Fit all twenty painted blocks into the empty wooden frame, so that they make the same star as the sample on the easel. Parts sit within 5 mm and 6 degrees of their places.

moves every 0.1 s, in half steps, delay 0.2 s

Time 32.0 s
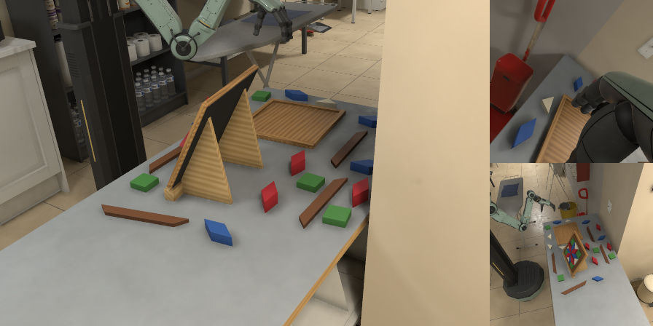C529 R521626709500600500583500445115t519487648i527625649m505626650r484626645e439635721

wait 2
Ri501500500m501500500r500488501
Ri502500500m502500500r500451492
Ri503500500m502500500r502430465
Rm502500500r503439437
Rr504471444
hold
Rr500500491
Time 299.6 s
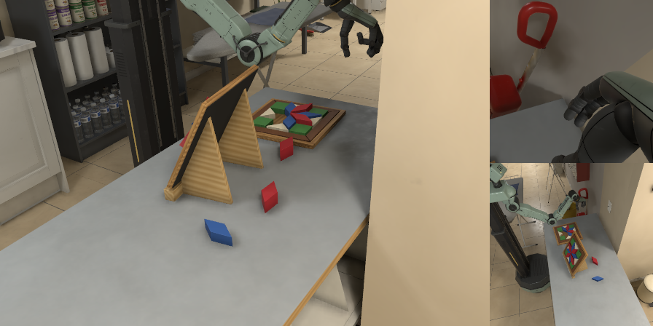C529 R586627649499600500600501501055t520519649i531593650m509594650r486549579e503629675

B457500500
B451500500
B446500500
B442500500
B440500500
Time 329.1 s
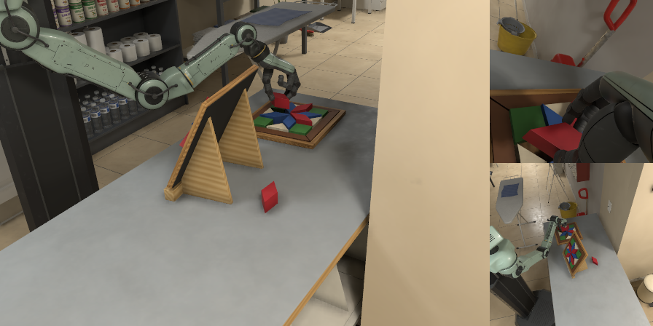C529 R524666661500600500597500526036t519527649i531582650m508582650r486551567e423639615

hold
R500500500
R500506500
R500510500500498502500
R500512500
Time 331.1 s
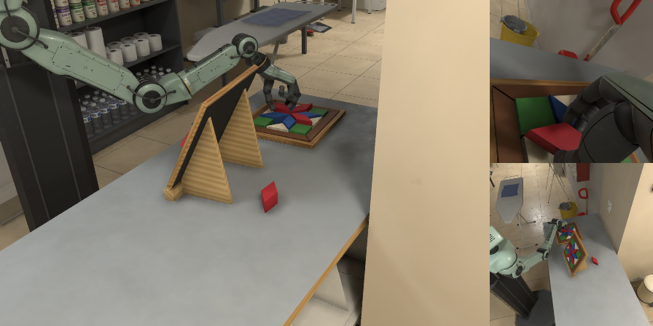C529 R524675660500600500596500527036t519527649i531582650m508582650r486551567e421641614

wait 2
Rt499508498i500496499m500496499
Rt500503500i500499500m500499500
Rt500499500i500501500m500501500
R500500500
Ri500501500m500501500
Rt500499500i500501500m500501500
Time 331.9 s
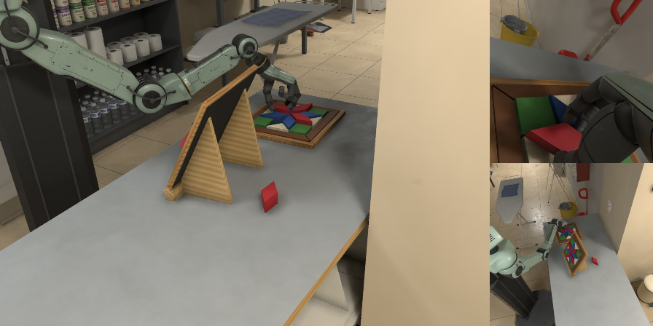C529 R524675660500600500596500527038t519526649i531583650m508583650r486551567e421641614

Rt500497500i500503500m500503500
Rt501495500i500505500m500508500r500499504
Rt501497500i500505500m500506500r500499506
Rr500499508
Ri500502500r500499507
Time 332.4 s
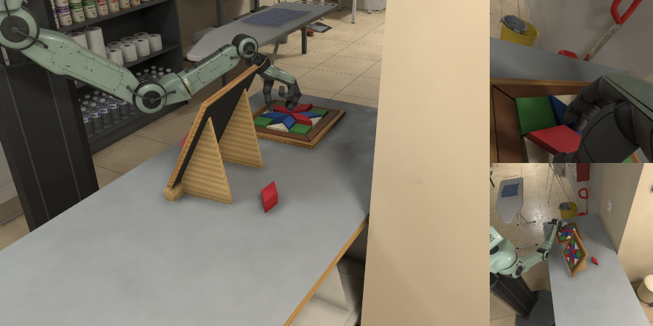C529 R524675660500600500596500527045t519523649i531586650m508587650r486551568e421641614

Rr500499506
Rr500499504
hold
hold
R499472494500502500500t500497500i500503500m500503500
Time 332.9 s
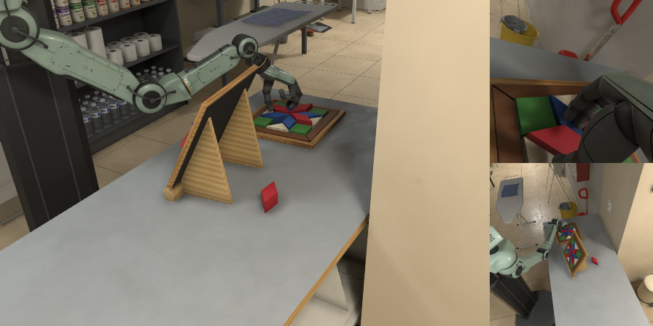C529 R524675660500600500596500527050t520521649i531590650m508590650r486549578e421641614

R501444484500506500500
R503424456504516501500t500498500
R504418426506528501500
R507414406508534501500
R508416398510534502500
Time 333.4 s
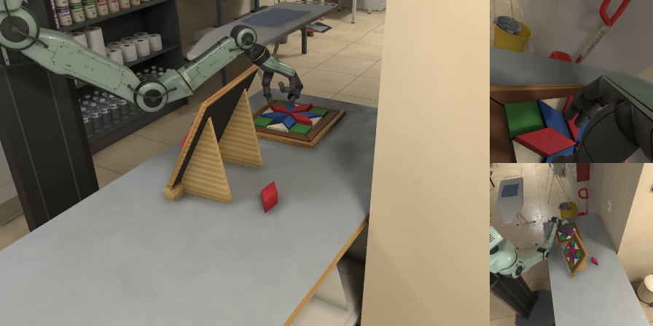C529 R524665656500600502598500521055t520519649i531593650m508593650r486549579e422640613

R510416398512532502500
R514416399514528502500
R516416397514522500500
R516414397514516498500
R514414397516512499500
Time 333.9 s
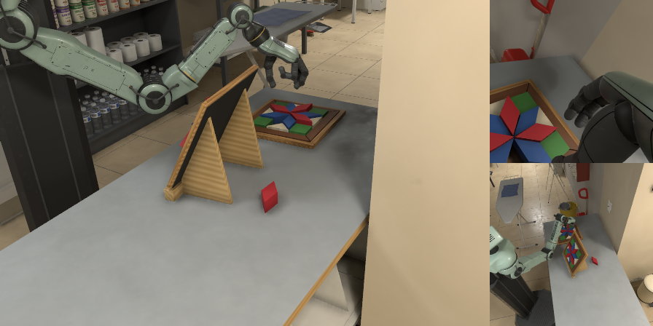C529 R527642629502599513600499490055t520519649i531593650m508593650r486549579e428637603

R512414397518508499500
R505420395518502499500
R495424392519500497500
R485430388521498495500
R476436387521498497500
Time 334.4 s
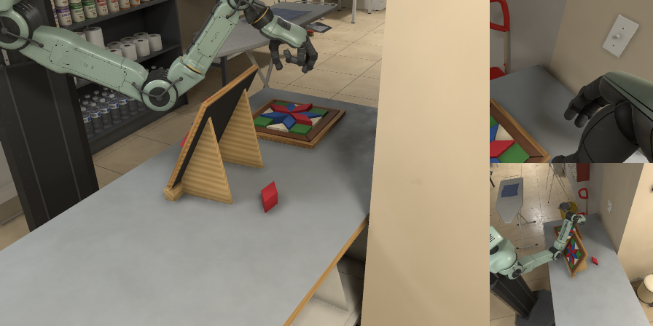C529 R530618601506596528598500481055t520519649i531593650m508593650r486549579e437627584

R464448383521498497500
R456458382523498498500
R450480379523496498500
R452502379523492498500
R459538386523488498500
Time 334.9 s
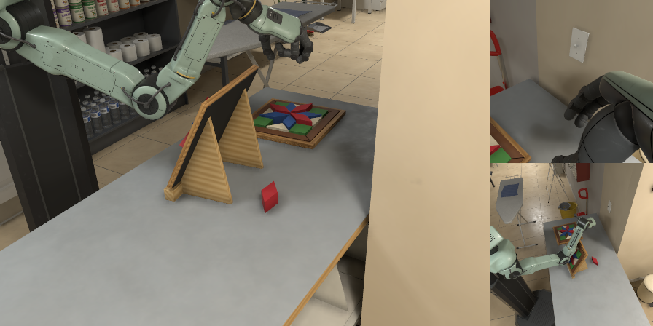C529 R522602570509588547598500482055t520519649i531593650m508593650r486549579e437623558

R468568398522484500500
R479596416518480501500
R488610433512480500500
R493622452510482500500
R496626463506486499500
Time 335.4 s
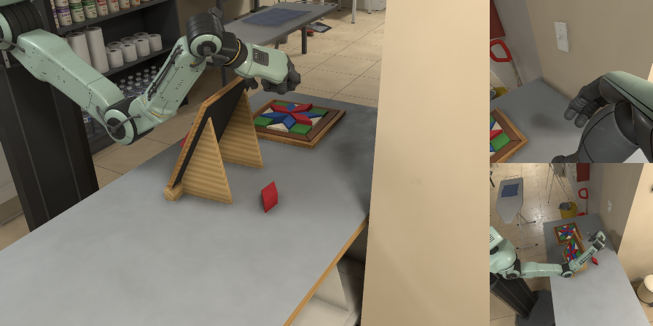C529 R512611544504578563600500493055t520519649i531593650m508593650r486549579e424629536

R497628471504490501500
R497628479502492500500
R498624486500494500500
R499616492500496500500
R499598496
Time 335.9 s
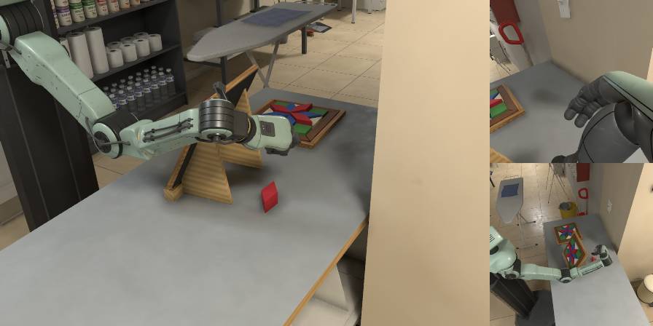C529 R510649532494572569600500509055t520519649i531593650m508593650r486549579e416636534

R498574498
R500538498
hold
R500500500
hold
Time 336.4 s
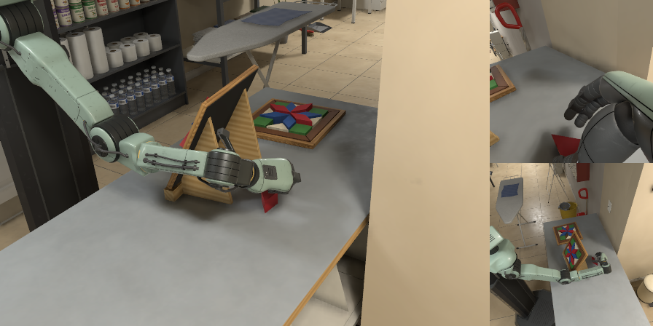C529 R509672531492571570599500511055t520519649i531593650m508593650r486549579e414638534

R500502500
R500518502
R498534502
R498536502
R500528500
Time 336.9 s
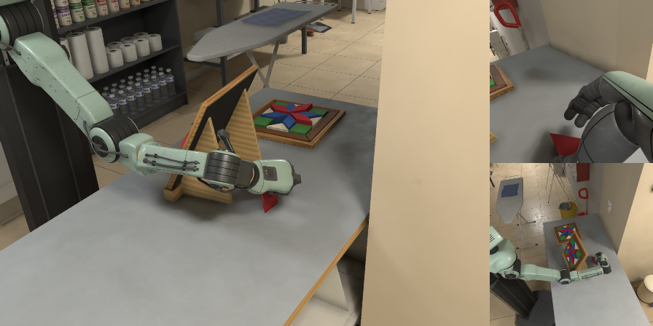C529 R509674531492572569599500511055t520519649i531593650m508593650r486549579e414639534

R500520500
R500510500
R500504500
hold
hold
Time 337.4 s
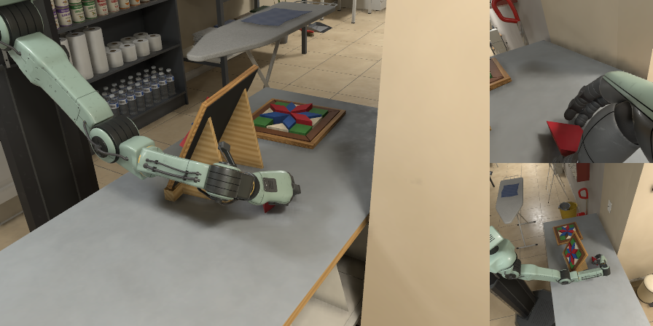C529 R509681531492572569599500511055t520519649i531593650m508593650r486549579e414639535

hold
Rt500504500i500497500m500496500
Rt500506500i500495500m500495500
Rm500495500
Rt500504500i500495500m500495500
Rt500504500i500496500m500495500
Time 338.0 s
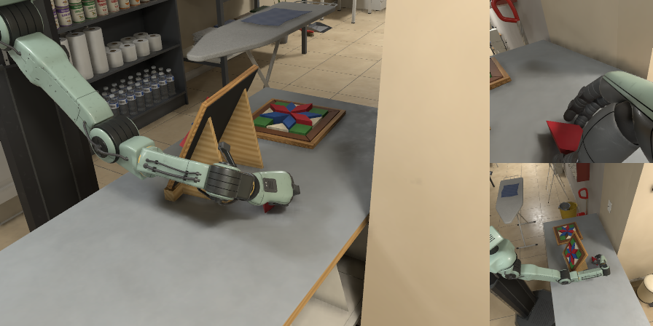C529 R509681531492572569599500511049t520522649i531591650m508590650r486549579e414639535

Ri500496500m500495500
Rt500504500i500496500m500495500
Rt500499500i500496500m500499500
Ri500499500
Rt500505499m500498499
Rt500510498i499498499m500496498r500500497
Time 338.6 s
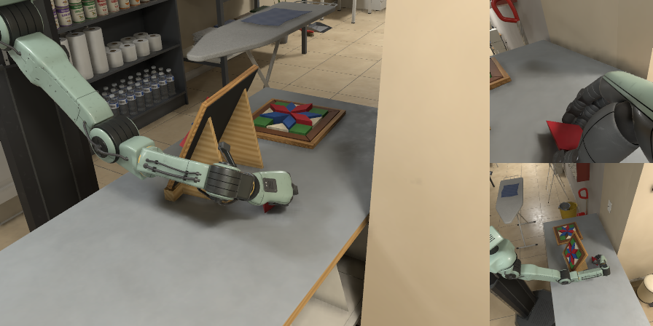C529 R509681531492572569599500511039t520526649i531583650m508584650r486549579e414639535

Rt501512498i499496499m500494498
R493492493r500500496
R480476483r500500497
R459470465r500500497
R434476445t500510498r500501497
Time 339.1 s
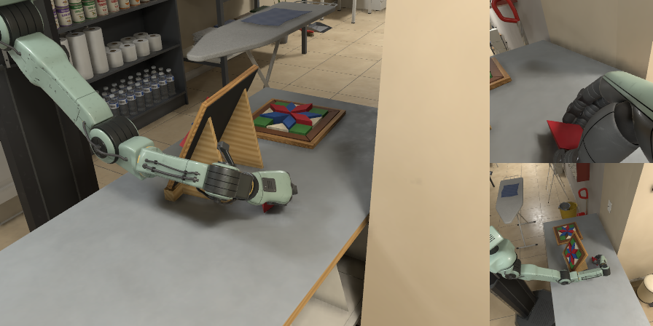C529 R508680530492572569599500511036t520528648i530583650m508583650r486549575e414639534

R416486430
R409492423r500501497
R407496420
R405500420r500501497
R407502422
